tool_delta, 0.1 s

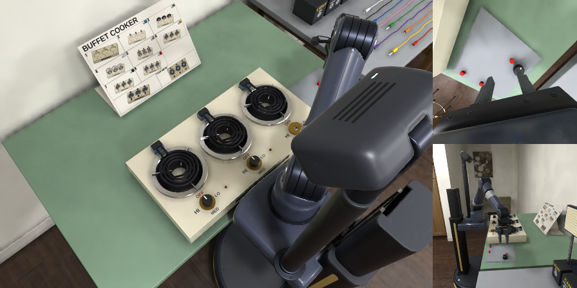R 432 1010 903, 0 100 -1, -3 1 100, 50. Base. Camera 1118, 0 87 50, 100 0 0

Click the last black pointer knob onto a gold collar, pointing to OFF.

R473532529500500503500 B500500500
